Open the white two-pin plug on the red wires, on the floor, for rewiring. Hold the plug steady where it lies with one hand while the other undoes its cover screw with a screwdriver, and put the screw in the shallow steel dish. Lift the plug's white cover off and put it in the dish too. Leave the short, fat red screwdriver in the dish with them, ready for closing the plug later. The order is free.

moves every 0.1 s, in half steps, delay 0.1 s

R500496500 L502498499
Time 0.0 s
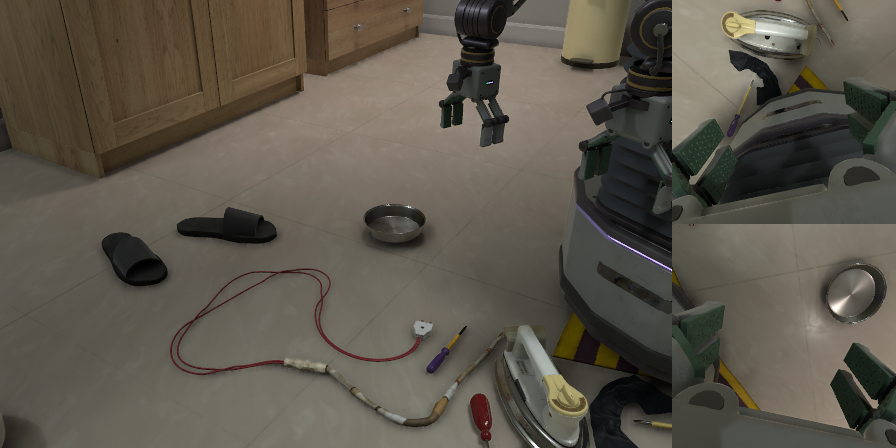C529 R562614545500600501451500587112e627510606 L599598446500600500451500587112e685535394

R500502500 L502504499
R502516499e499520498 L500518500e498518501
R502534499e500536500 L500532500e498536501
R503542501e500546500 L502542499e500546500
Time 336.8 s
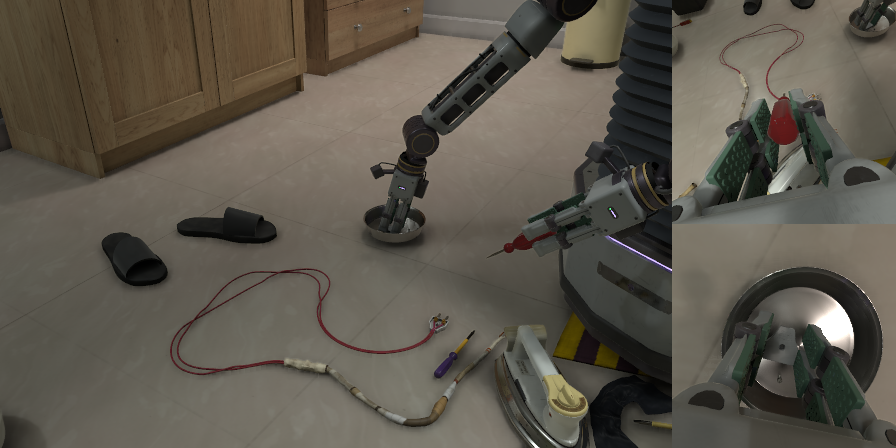C529 R527679570477597508532500595033e604545558 L573616448434565539551500586023e692540380

hold
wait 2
R500496500501500502510
R500496500501500502507
hold
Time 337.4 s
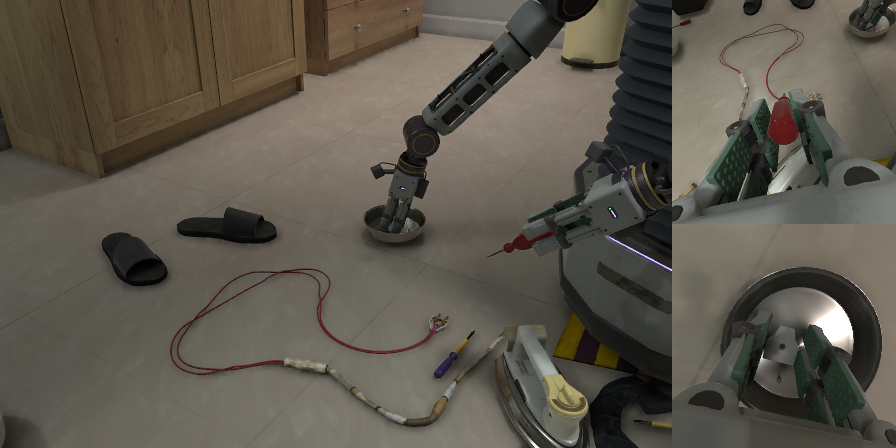C529 R527679570477597508532500595036e604545558 L573616449434565539551500586023e692540380

hold
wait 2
R500488500
R502478499
R502464499
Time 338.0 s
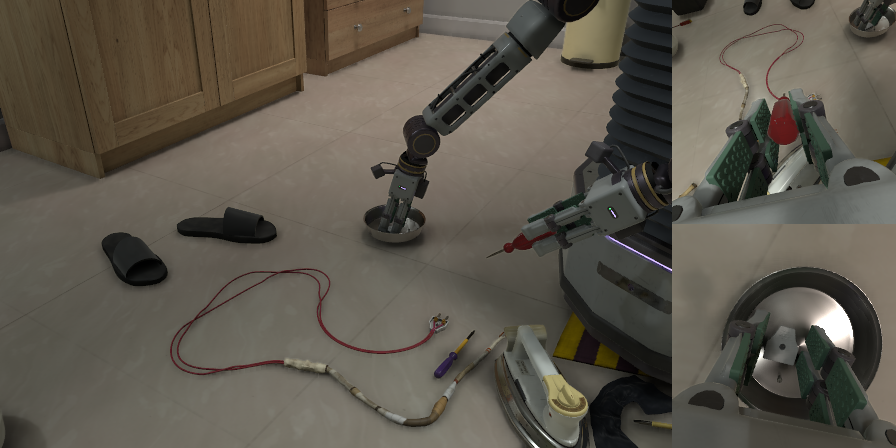C529 R527678570477597508532500595041e605546559 L573616448434565539551500586023e692540380

R502452499
R502448499
R502450499
R499460498
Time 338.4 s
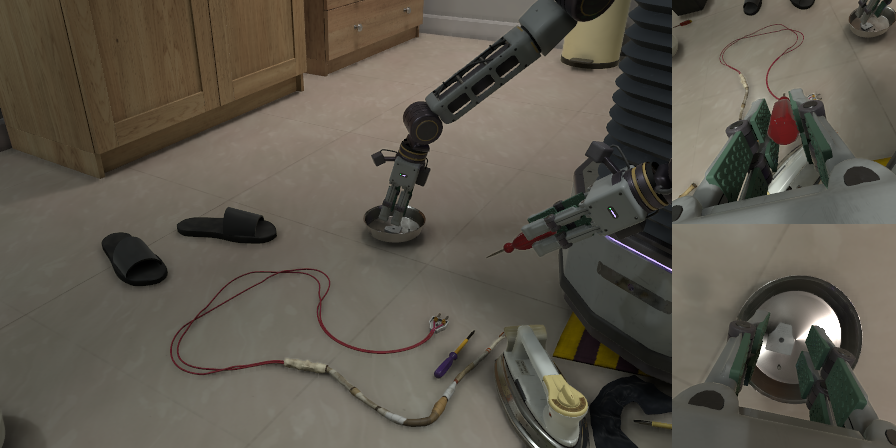C529 R527669570477597508532500595041e616547566 L573616448434565539551500586023e692540380

R500472500
R500486500
hold
hold
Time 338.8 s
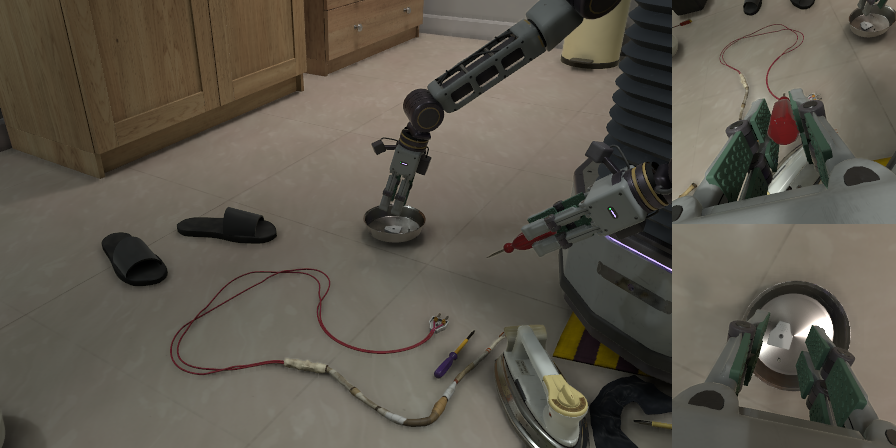C529 R527663570477597508532500595041e620546569 L573616448434565539551500586023e692540380

hold
R503496489500494500505
R505496476498488501500
R508496458498480504500
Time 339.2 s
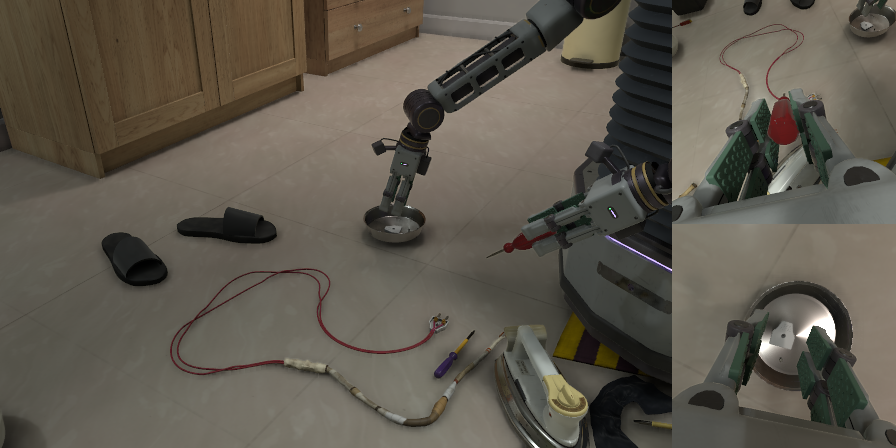C529 R527663568476597507530500596046e620546569 L573616448434565539551500586023e692540380

R511496443499472505500
R513496435499466505500
R513496430497464506500
R513496430497464506500
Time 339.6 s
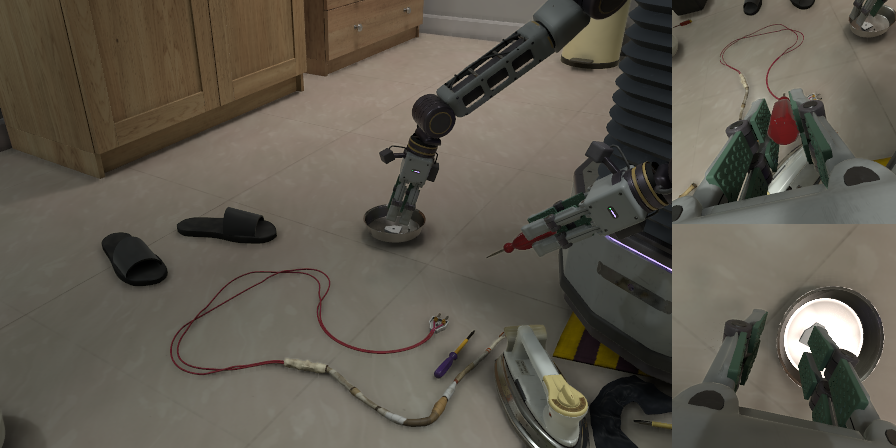C529 R530663556472596501508502600046e624547570 L573616448434565539551500586023e692540380

R513496430497464506500
R513496430497464506500
R513496430497464506500
R513496430497464506500
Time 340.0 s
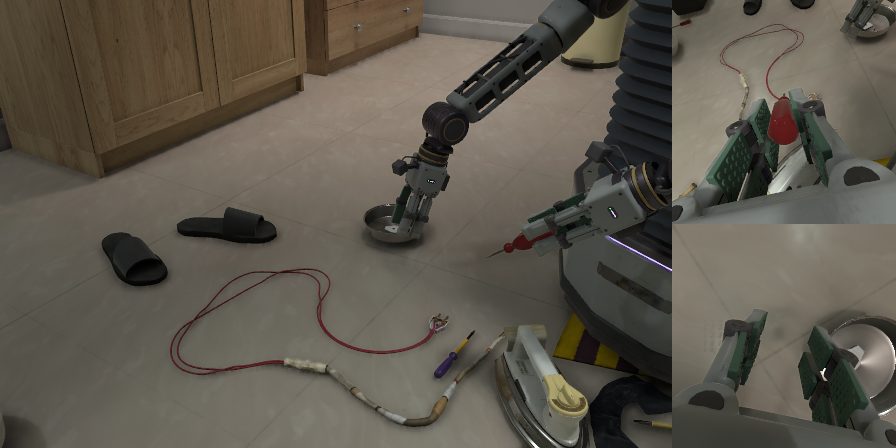C529 R532663541469595491481503598046e625547570 L573616448434565539551500586023e692540380

R512496433499462505500
R514496432499462505500
R513494430497464506500
R513494430497464506500
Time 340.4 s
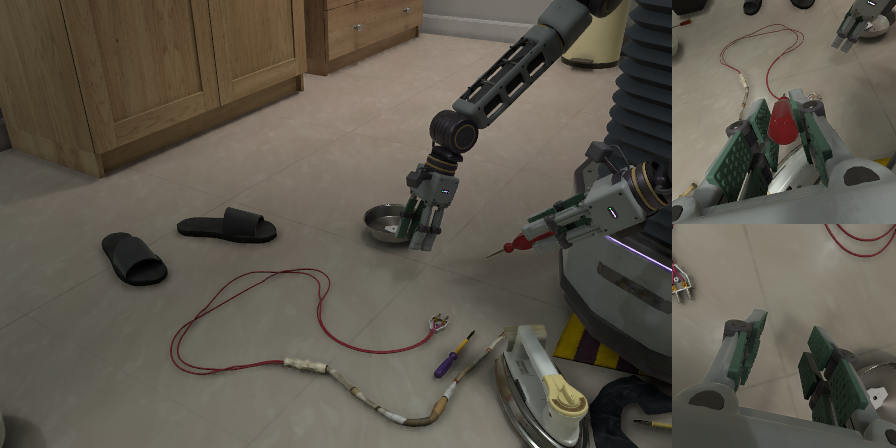C529 R535663526469593481454503589046e623546571 L573616448434565539551500586023e692540380

R511494431497464506500
R514496432497464506500
R513496430498464504500
R514496432498464504500
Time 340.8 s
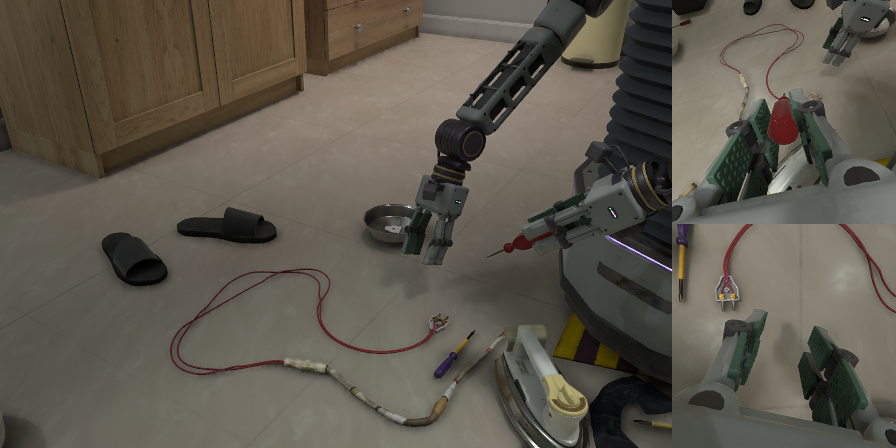C529 R538663511471591471432502573046e620546570 L573616448434565539551500586023e692540380

R512496433497464506500
R515504434499470505500
R513512435498476504500
R514524439498486501500
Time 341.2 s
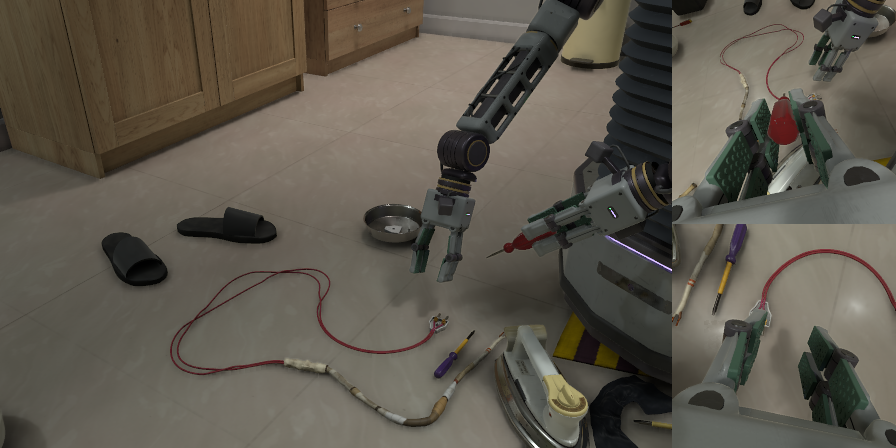C529 R540664496476590463416500555046e614546566 L573616448434565539551500586023e692540380

R513532446501494502500
R511528459
R507518475
R503506489
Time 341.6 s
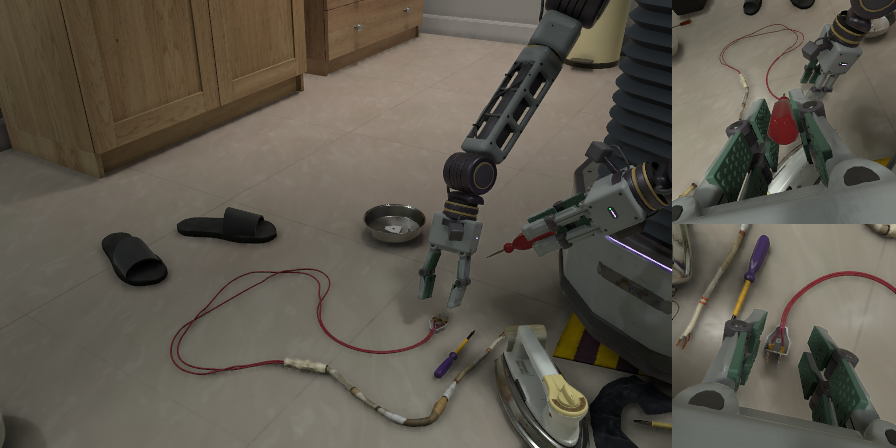C529 R543671486477589462414500551046e611548554 L573616448434565539551500586023e692540380

hold
hold
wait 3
R499498503
hold
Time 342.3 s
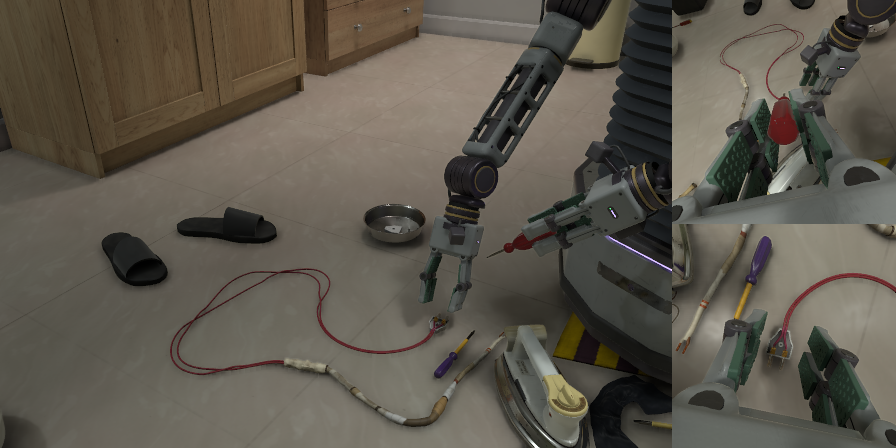C529 R543671484477590462414500551046e610549552 L573616448434565539551500586023e692540380

hold
hold
R500504500498500501500
R499514498
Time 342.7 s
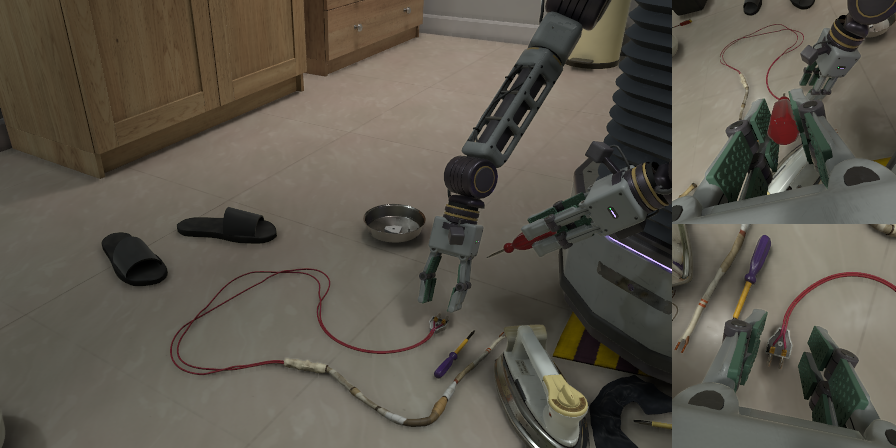C529 R543672485477589462414500551046e610549552 L573616448434565539551500586023e692540380

R497524499
R496530500
R498530501
R498524501
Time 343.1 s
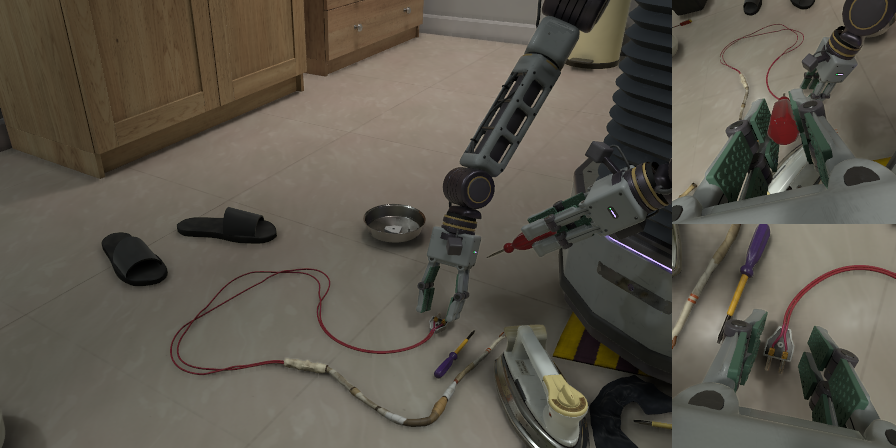C529 R543678485477589461414500551046e607548546 L573616448434565539551500586023e692540380

R498514501
R498506501
hold
R500498500
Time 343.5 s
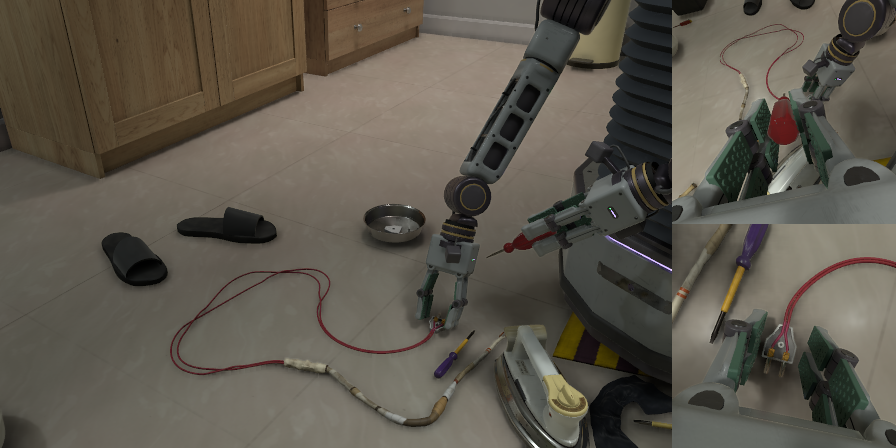C529 R543682485477589461414500551046e604548539 L573616448434565539551500586023e692540380

hold
hold
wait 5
R500496500500500500484
hold
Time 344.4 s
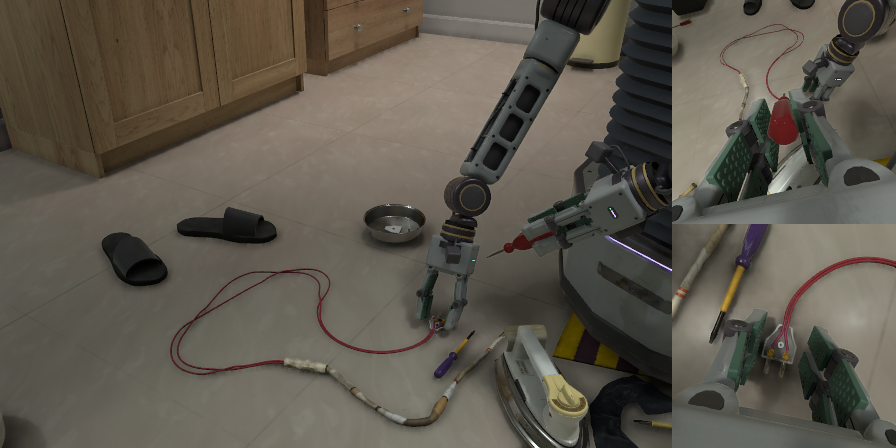C529 R543682485477589461414500551046e604547538 L573616448434565539551500586023e692540380

hold
R500496500
hold
hold
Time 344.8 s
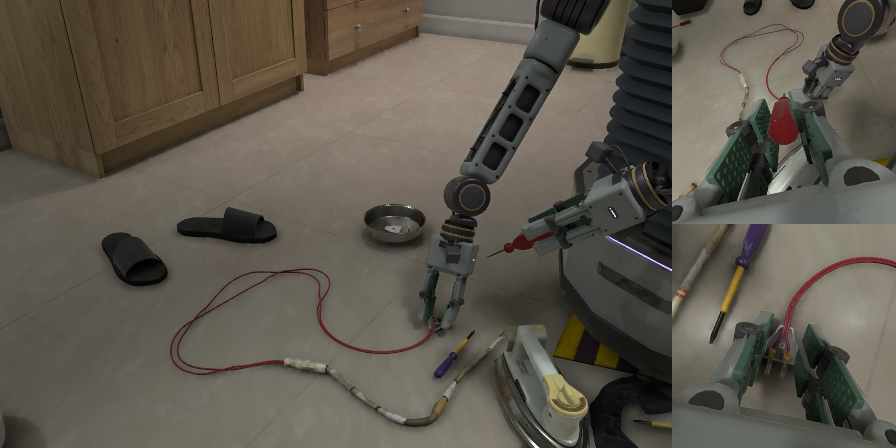C529 R542682485477589461414500551033e604547538 L573616448434565539551500586023e692540380

R499496498
R495496496
R490496494498502501500
R487496494498504501500
